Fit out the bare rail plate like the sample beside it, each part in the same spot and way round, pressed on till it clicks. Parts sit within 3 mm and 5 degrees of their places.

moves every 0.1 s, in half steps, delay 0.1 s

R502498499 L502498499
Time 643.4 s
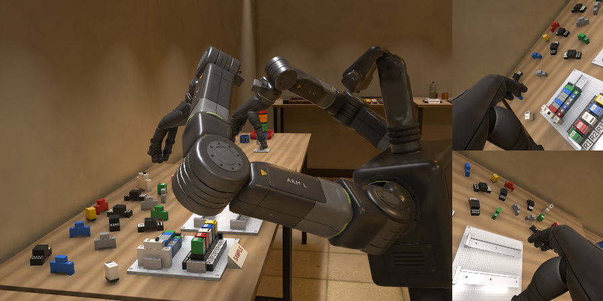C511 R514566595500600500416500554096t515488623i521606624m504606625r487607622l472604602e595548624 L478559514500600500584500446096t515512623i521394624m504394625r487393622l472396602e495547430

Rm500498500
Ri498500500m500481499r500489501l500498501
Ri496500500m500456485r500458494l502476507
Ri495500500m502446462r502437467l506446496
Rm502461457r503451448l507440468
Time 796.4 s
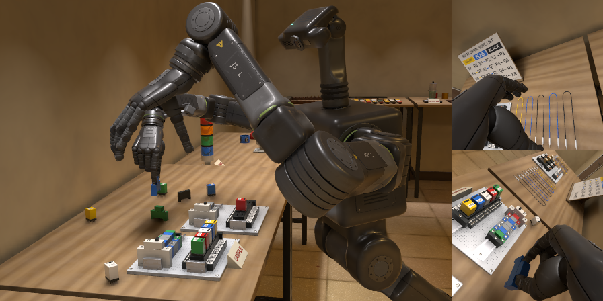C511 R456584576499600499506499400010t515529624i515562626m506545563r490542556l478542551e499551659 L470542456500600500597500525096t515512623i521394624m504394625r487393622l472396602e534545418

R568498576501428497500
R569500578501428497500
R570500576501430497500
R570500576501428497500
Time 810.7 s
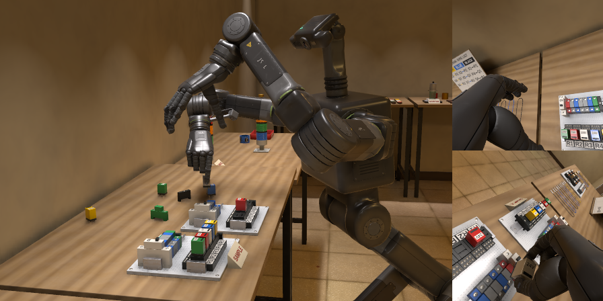C511 R488591594499600500494500400014t515525624i515562625m507545562r489543556l478542551e493545697 L485542521500600500597500525096t515512623i521394624m504394625r487393622l472396602e548545483

R537498503500568500500
R537498503500568500500
R539496502500570500500
R537496503500570500500e483462445
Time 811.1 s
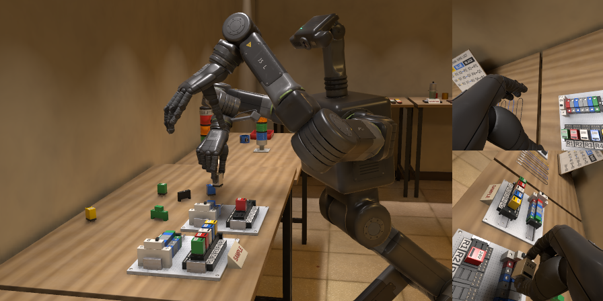C511 R495591595499600500449500414014t515525624i515562625m507545562r489543556l478542551e492539692 L485542521500600500597500525096t515512623i521394624m504394625r487393622l472396602e548545483

R537498503500570500500e482456427
R537498503500568500500
R537498503500568500500
R537500503500568500500
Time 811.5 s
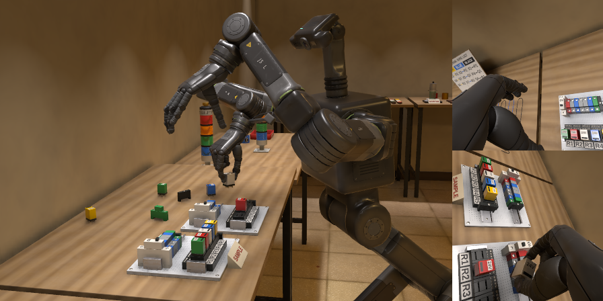C511 R503591596499600500414500449014t515525624i515562625m507545562r489543556l478542551e488531676 L485542521500600500597500525096t515512623i521394624m504394625r487393622l472396602e548545483

R536508503499570498500
R533518502499570498500e504466395
R525530503502568499500e513462401
R516536502502562499500e517474412
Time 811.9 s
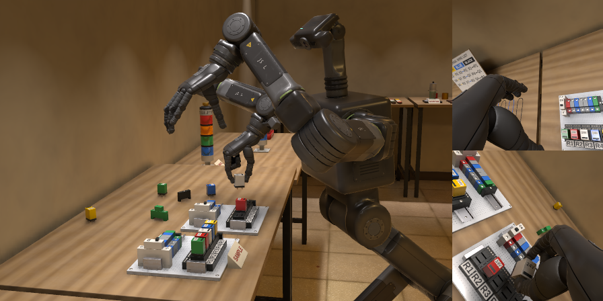C511 R510594596500600500400500495014t515525624i515562625m507545562r489543556l478542551e489524654 L484542521500600500597500525096t515512623i521394624m504394625r487393622l472396602e547545483

R510542503500542500500e512488437
R505540502500520500500e506498461
R503526503
hold
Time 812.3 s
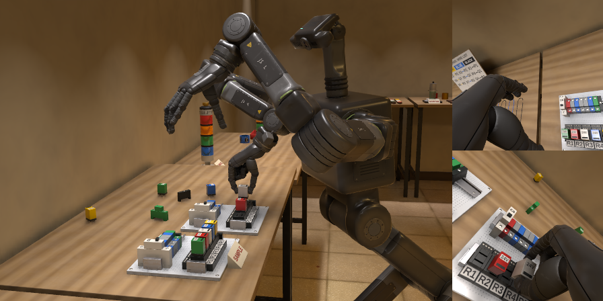C511 R511602596500600501402500521014t515525624i515562625m507545562r489543556l478542551e491523645 L485542521500600500597500525096t515512623i521394624m504394625r487393622l472396602e547545483

hold
hold
R499508498497502499500
R496520495497502497500
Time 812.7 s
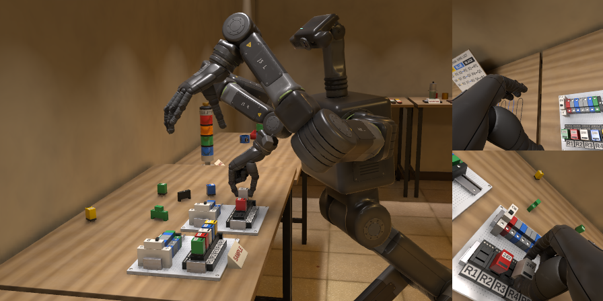C511 R511603596500600501402500521014t515525624i515562625m507545562r489543556l478542551e490524645 L485542521500600500597500525096t515512623i521394624m504394625r487393622l472396602e547545483

R497522497
R500516500
R503510501
R501508504
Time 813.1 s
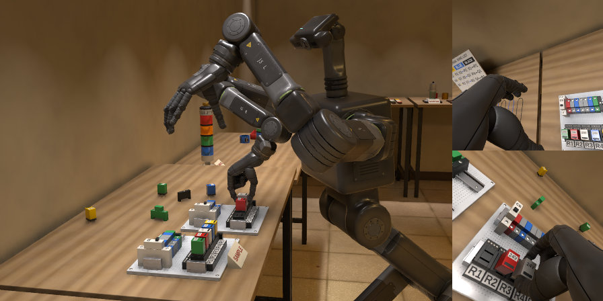C511 R511608595502600499402502522014t515525624i515562625m507545562r489543556l478542551e489527644 L484542521500600500597500525096t515512623i521394624m504394625r487393622l472396602e547545483

hold
hold
hold
Rt500508498i501493498
Rt500501500i500499500
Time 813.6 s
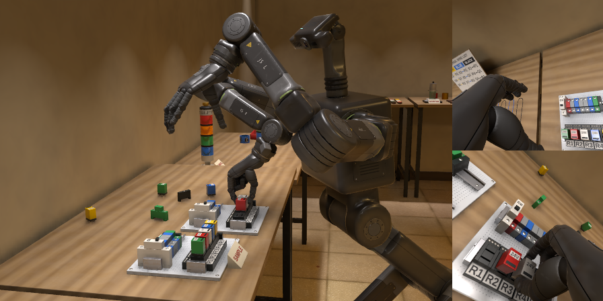C511 R511608595502600499402502522016t515523625i515564626m507545562r489543556l478542551e489528644 L485542521500600500597500525096t515512623i521394624m504394625r487393622l472396602e547545483

Rt500499500i500501500
Rt500498500i500501500
Rt500498500i500502500
Rt500498500i500503500
Rt500493500i500511500m500499504r500498504l500499503
Rt500491500i500513500m500499506
Rt500494500m499500506r500498507l501498506
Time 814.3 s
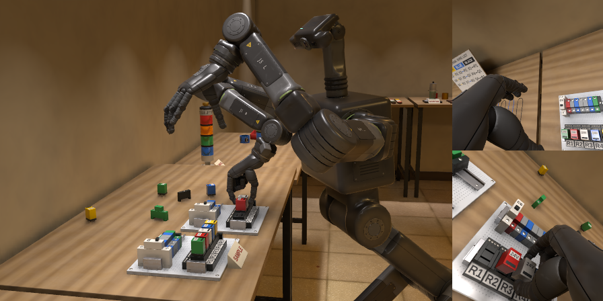C511 R511608595502600499402502522025t515518625i515572626m507545565r490542558l478541552e489528644 L485542521500600500597500525096t515512623i521394624m504394625r487393622l472396602e547545483

Rt500499500m499500506r500500504l501500503
Rm500499505r500500504l500501503
Rm500499504l500500502
R503486501r500500502
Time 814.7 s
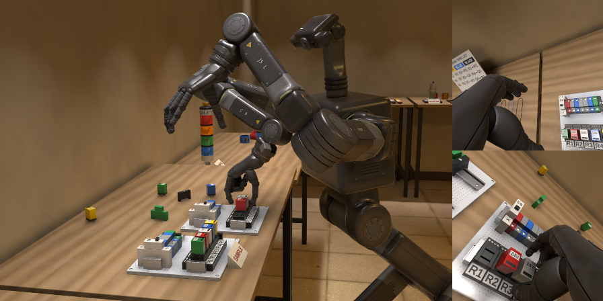C511 R511608595502600499402502522031t515515625i515579626m506544572r490541564l478541557e489528644 L485542521500600500597500525096t515512623i521394624m504394625r487393622l472396602e547545483

R503466501
R493442503500502500500m500500501r500499501l501500501
R477422507
R448424516500504500500r500499501l501499501
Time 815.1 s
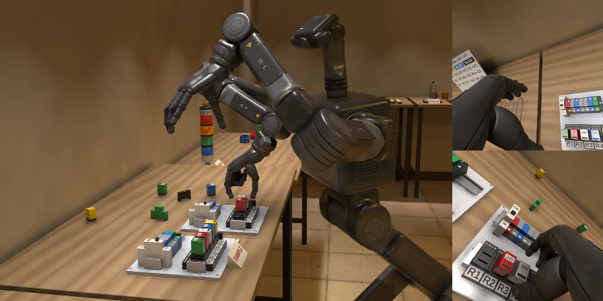C511 R510600595502600499403502522031t515515625i515579626m506543574r490541565l478540559e491522650 L485542521500600500597500525096t515512623i521394624m504394625r487393622l472396602e547545483

R413448523500510500500e504482582
R387474529501514502500
R377490531501516502500
R377500531501516502500
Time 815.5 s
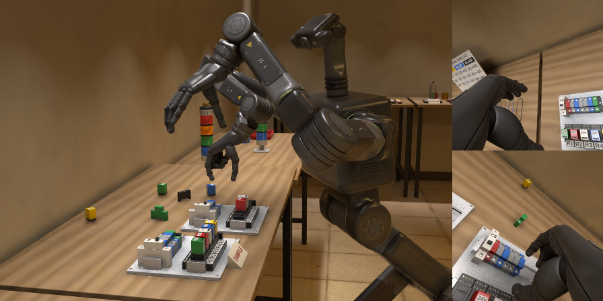C511 R490591600501600500404501529031t515515625i515579626m506543574r490540566l479539559e491521666 L485542521500600500597500525096t515512623i521394624m504394625r487393622l472396602e548545483

R378504528499514503500e497520542
R381514530499514503500
R382526529499516503500
R396544526501514502500
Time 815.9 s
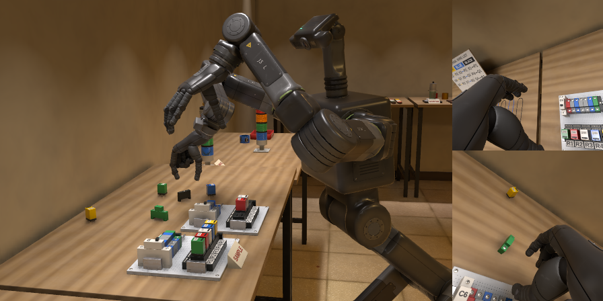C511 R465593605501600499408501539031t515515625i515579626m506543574r490540566l479539559e489527673 L485542521500600500597500525096t515512623i521394624m504394625r487393622l472396602e548545483

R416560520501512502500
R445566513501508502500e485536489
R474560506e489530489
R493540503e493522492
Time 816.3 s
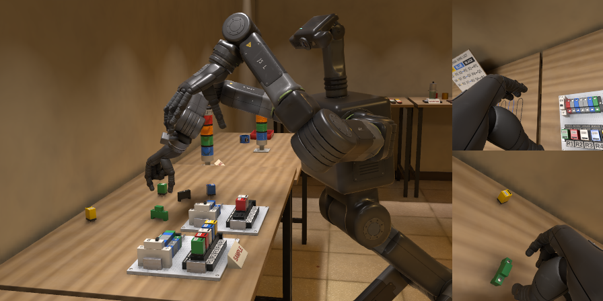C511 R449605609501600500411501546031t515515625i515579626m506543574r490540566l479539559e486534671 L484542521500600500597500525096t515512623i521394624m504394625r487393622l472396602e548545483

R501518502499500503500e497510497
hold
hold
hold
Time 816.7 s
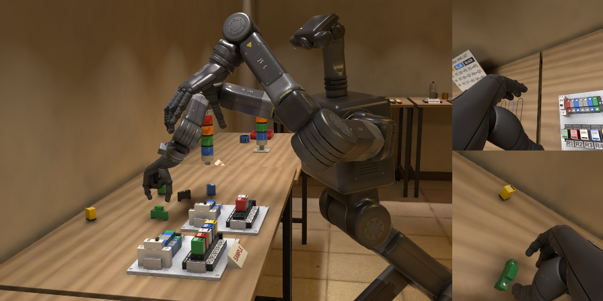C511 R448608609500600500411500546031t515515625i515579626m506543574r490540566l479539559e486535671 L485542521500600500597500525096t515512623i521394624m504394625r487393622l472396602e548545483

hold
R503512492t500503500i500496500
R506524487500498500500t500505500i500494500
R505530490t500505500i500494500
R501524497t500505500i500493500
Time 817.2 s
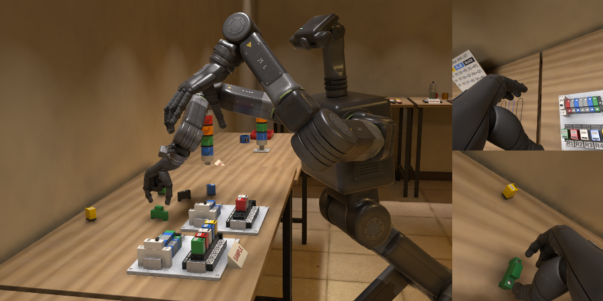C511 R449612607500600500411500546025t515518625i515574626m506543574r490540566l479539559e485538669 L485542521500600500597500525096t515512623i521394624m504394625r487393622l472396602e548545483

R501516502t500504500i500493500
R501504504t500505500i500493500
Rt500505500i500493500
Rt500505500i500493500
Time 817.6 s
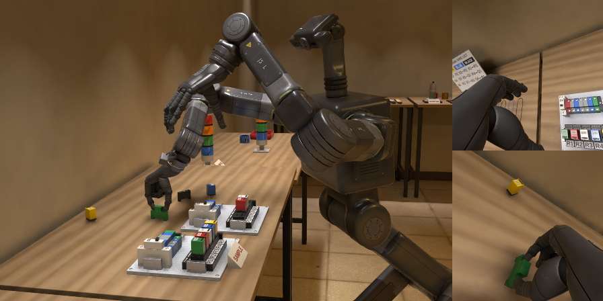C511 R449615607500600500411500546016t515524625i515566626m506543574r490540566l479539559e485539669 L485542521500600500597500525096t515512623i521394624m504394625r487393622l472396602e548545483

Rt500505500i501492500
Rt500501499i500496499
Rt500507498i501492497m500500499r500501499
Rt501513496i502488495m500500497r500500497l500500498
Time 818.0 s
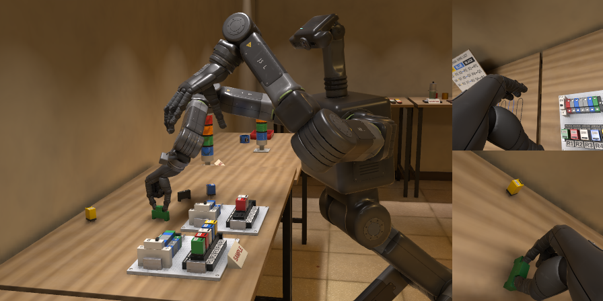C511 R449615607500600500411500546012t515525625i515561626m506543574r490540566l479539559e485539669 L485542521500600500597500525096t515512623i521394624m504394625r487393622l472396602e548545483

R501494502t502517496i503486495l501500497
R503478501i502486495m500500497r500500497
R503456503m500500497r500500497l501501497
R512430504500496500500t502515496m500500497r500500497e511460513
